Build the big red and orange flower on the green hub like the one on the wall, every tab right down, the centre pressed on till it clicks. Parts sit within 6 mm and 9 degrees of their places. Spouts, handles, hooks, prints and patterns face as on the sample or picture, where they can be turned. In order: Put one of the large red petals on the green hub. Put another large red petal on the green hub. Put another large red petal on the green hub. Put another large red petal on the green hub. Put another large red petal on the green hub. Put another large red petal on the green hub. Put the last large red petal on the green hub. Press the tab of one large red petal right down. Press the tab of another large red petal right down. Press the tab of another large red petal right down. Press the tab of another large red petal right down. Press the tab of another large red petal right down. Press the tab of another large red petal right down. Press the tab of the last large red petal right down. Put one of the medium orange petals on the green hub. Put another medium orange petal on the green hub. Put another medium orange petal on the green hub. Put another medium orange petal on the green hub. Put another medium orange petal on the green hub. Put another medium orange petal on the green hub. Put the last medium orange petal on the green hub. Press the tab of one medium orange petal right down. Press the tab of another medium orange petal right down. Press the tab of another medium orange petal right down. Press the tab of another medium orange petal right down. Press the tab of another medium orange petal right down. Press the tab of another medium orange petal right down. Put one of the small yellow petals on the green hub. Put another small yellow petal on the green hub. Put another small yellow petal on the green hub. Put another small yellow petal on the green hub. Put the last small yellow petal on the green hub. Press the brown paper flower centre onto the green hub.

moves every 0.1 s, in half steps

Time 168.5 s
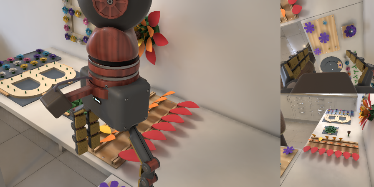C531 R493585327499600500567501426132e413449329

R496496500
B502502500
R497496501 B508507500
B515513500
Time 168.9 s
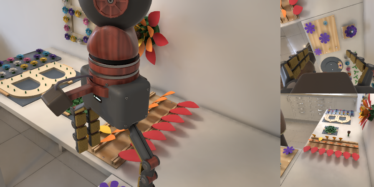C531 R494585329499600501567501426132e413449331

B522519500
B528525500
B533529500
B537532500
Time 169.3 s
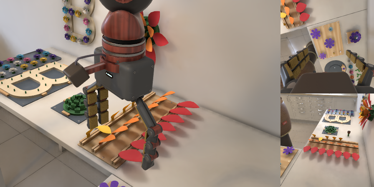C531 R495585345499600500567501426132e415449346

B538533500
B538533500
B536532500
B533529500
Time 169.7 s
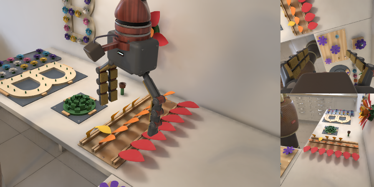C531 R498585369499600500567501426132e417449368

B528524500
B523519500
B516514500
R498498495 B508507500
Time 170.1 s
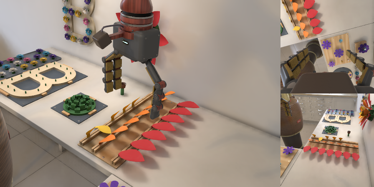C531 R499585380499600500567501426132e419448381

hold
hold
hold
hold
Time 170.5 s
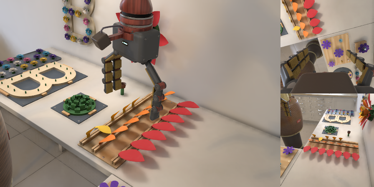C531 R499585379499600500567501426132e419449381

hold
hold
hold
hold
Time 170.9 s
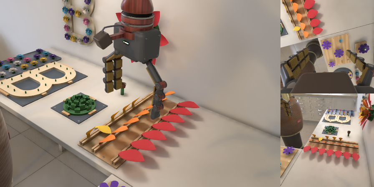C531 R500585380499600500567501426132e419449382

hold
hold
R497500501
R497508501e505514503
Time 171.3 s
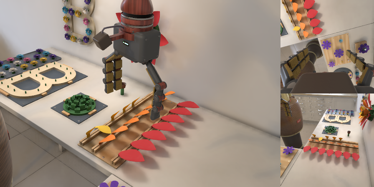C531 R500585380499600500567501426132e419449382

R497520501e504526502
R496530500e504538502
R496538500e506542501
R496548500e511546501
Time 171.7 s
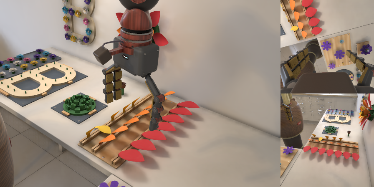C531 R500594380499600500567501426132e420456382

R497544501e508544502
R497536501e504542502
R498534499e502542501
R496536500e504544500
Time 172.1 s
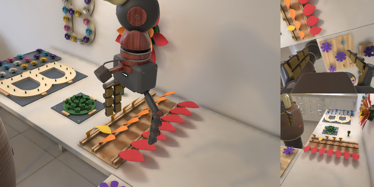C531 R500603380499600500567501426132e420465382

R496538500e506544501
R497538501e506542501
R498536499e506542501
R498534499e504540502
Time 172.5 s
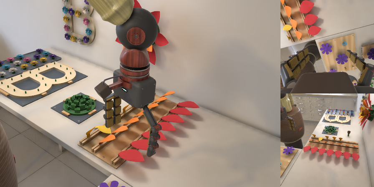C531 R500611380499600500567501426132e420474382

R496534500e504540502
R496532500e504540502
R497532501e504540502
R497536501e506542501
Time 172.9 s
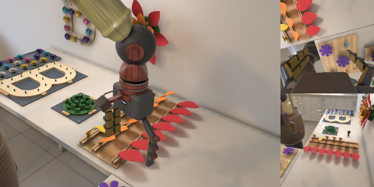C531 R500620380499600500567501426132e420482382

R496536500e504540500
R496536498e504540500
R498532499e504540502
R497532501e504540502
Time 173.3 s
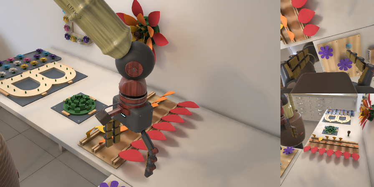C531 R500629380499600500567501426132e420491382

R497526501e499536502
R496516500e499528502
hold
hold
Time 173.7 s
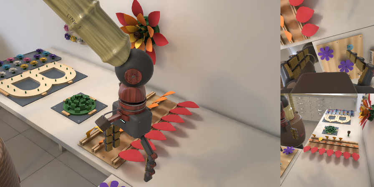C531 R499632380499600500567501426132e419496382

hold
hold
hold
R495498520500516500460
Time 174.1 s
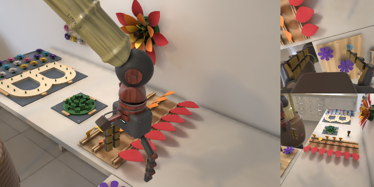C531 R500632380499600500566501425132e419496382

R490498544498536499460
R484498570496556500460
R481496586496572503500
R480498594496578503500
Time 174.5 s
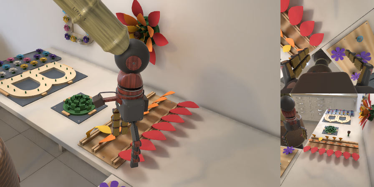C531 R497632396498600497525498403124e418495387

R480504594499580502460
R480512584499572502460
R484516566501558503460
R489522541501536503460
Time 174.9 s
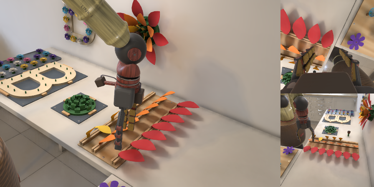C531 R494635413495600496476495403088e420497395

R492524521502518501464
R495516506
R497504501
hold
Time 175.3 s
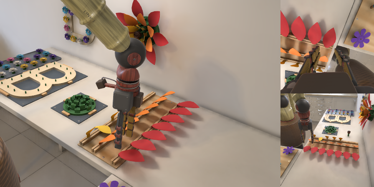C531 R493639415494600497472496404057e422499396

hold
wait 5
R496494500
hold
R496494498
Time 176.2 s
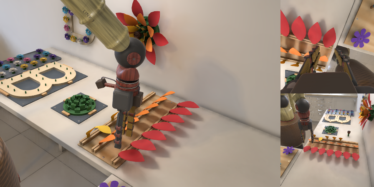C531 R493638415494600497472496404057e422498396

R496496498
hold
hold
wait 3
R499510497500502500500
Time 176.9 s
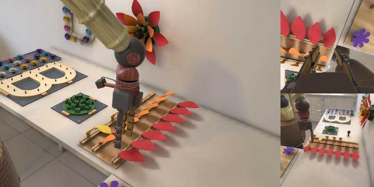C531 R493638414494600497472496404057e422498396

R498522495
R499528493499502502500
R501528494
R498530495
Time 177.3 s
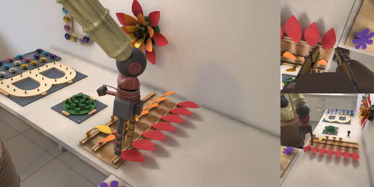C531 R493645413493600497471495404057e426501397

R498528495
R503522495
R503516495
R500508496
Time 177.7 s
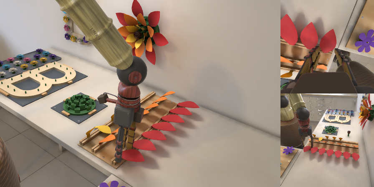C531 R494650412493600497471495404057e429504397

R499502497
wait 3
R497496501
hold
hold
R498496499500502500480
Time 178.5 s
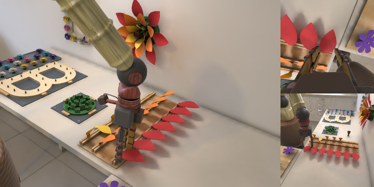C531 R494651412493600497471495404057e430504397

hold
R497496501500500500500
hold
hold
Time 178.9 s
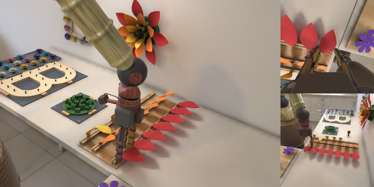C531 R494651412493600497470495405051e430504397

R496498498
hold
hold
hold
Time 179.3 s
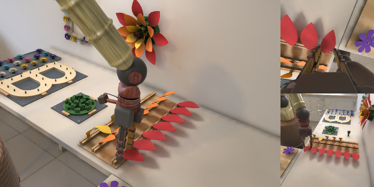C531 R494650412493600497471495405043e430504397

hold
hold
hold
hold
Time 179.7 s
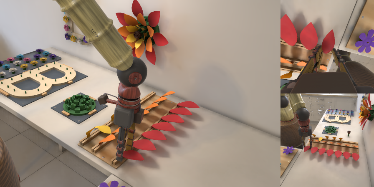C531 R494651412493600497470495405038e430504397

R498476499
R498452499500500500497
R498422499500500500496
R494408504500494500509
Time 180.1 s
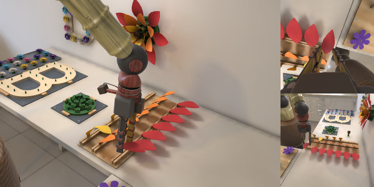C531 R494639412494600497471496404038e425500396

R477410525498468499500
R459426549498440499500
R444454566498420499500
R438478575499408497500
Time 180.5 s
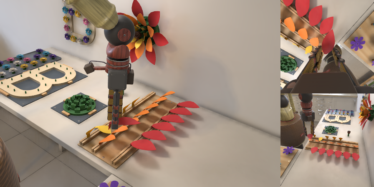C531 R485626423497600494518494402038e411493397

R437494576499404497500
R436496574499404497500
R437498572501404498500
R436498574503404499500
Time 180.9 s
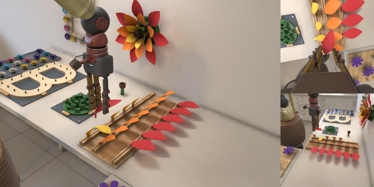C531 R471626439504600494579493439038e401490400

R436498574503404499500
R438498575503404499500
R438498575504406500500
R438498575504406500500
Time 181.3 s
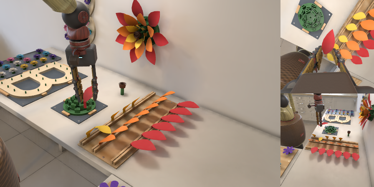C531 R459626454508600499600492498038e394489402

R439498573504404500500
R437498572504404502500
R437498572504404502500
R438498575505404503500
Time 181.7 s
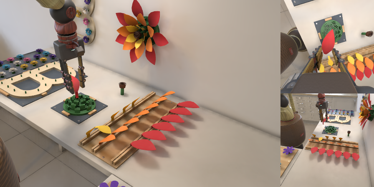C531 R446626470506600506576492564038e391489405

R438498575505404504500
R439498573505404504500
R438506570505406504500
R442514566503414504500
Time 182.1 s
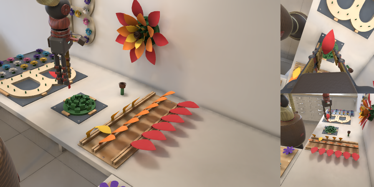C531 R431627488497600509507491599038e391491412

R458534547503438504500
R477550525503464504500
R492550507
R500536500502498501500
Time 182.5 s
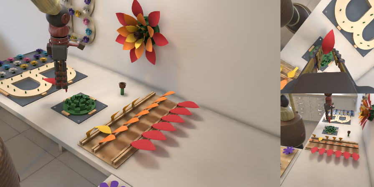C531 R426637494494599508483491598038e394495421

R499518497
R499504497
hold
hold
hold
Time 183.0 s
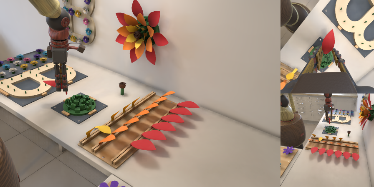C531 R426639494494599509483490598038e394496422

hold
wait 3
R502496496
R503496495
hold
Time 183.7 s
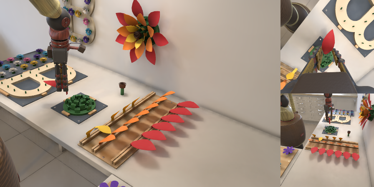C531 R427639494494599509483490598038e395496422

hold
R499498497
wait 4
R502504496499500506500
R502510496498502513500
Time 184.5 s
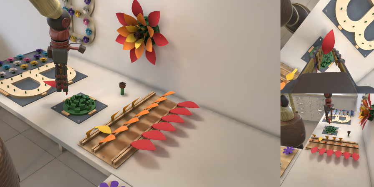C531 R427640493492599509483490598038e395497423

R504514497498504513500
R503510499499504511500
R500506496500502509500
hold
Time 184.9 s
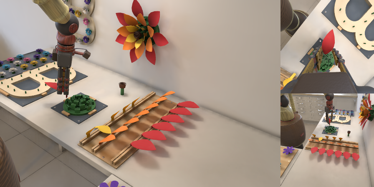C531 R427643494484598508487490599038e399499426

hold
hold
hold
hold
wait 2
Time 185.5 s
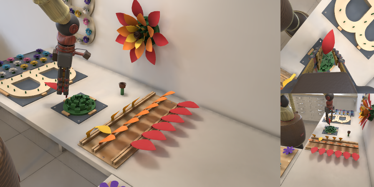C531 R427643493483598508487490599038e400499426

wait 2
R499500497501500498500
R500504496504500497500
R500504496504500497500
R500502496
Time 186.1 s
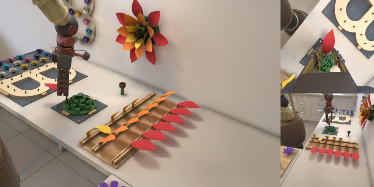C531 R427644493485598509487488598038e399499425

R499502497
R499504497
R501504498
R501504498
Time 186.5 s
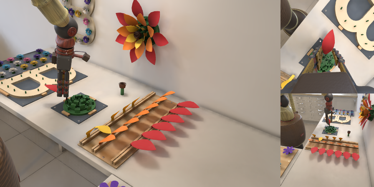C531 R427645493485598510487488598038e400500426

R499502497
R499504497
R500506496
R502506496
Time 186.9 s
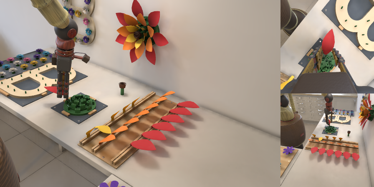C531 R427646493485598510486488598038e400501427

hold
R501500498
hold
hold
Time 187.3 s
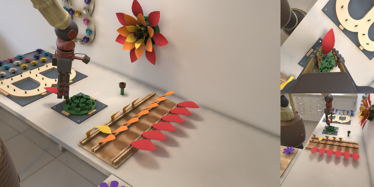C531 R427647493485598510487488598037e400501427

R499498497500500500497
R499498497500500500496
R501496498500500500509
R502496496
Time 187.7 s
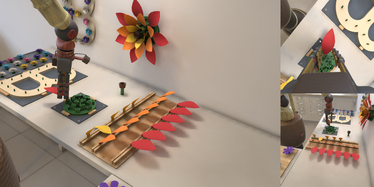C531 R427647493485598509487488598037e400501427

hold
R499498497501500498490
R499498497500500500510
R499496497500500500500
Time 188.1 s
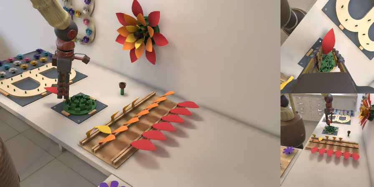C531 R427647493485598510486488598037e400501427

R501496498500500500490
R499496497500500500490
R500496496500500500490
R500496496500500500494
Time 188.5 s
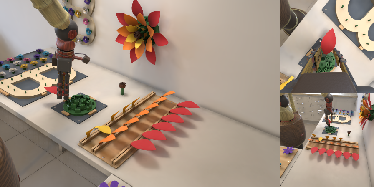C531 R427647493485598509486489598046e400501427

R501496498500500500490
hold
hold
R499498497
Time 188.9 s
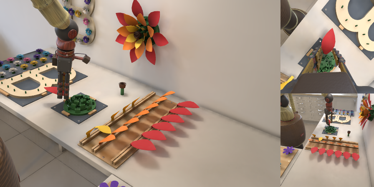C531 R427647493485598509486489598039e400501427

hold
hold
R500498496500500500519
hold
